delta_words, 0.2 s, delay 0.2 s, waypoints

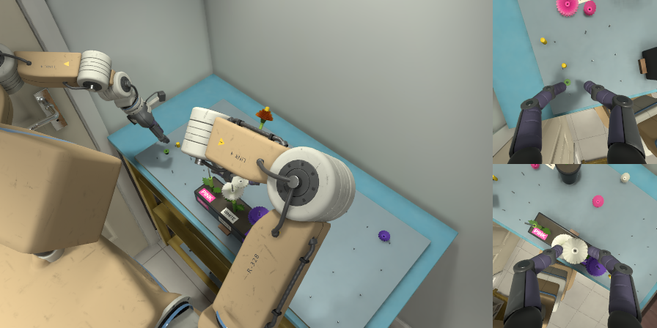R -41 697 519, 10 94 33, 96 -1 -27, 38, tips 0 -27 146, 0 28 147. L -287 797 769, 29 94 17, 52 -1 -86, 28, tips 0 23 146, 0 -22 146. Base. Camera 917, -3 78 63, 100 4 0

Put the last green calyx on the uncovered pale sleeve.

R left 25 down 7 away 9 tipleft 1 close 15t500507498i500490497 L left 16 down 56 away 19 ccw 3 close 1t500501499i500500500 B500500500
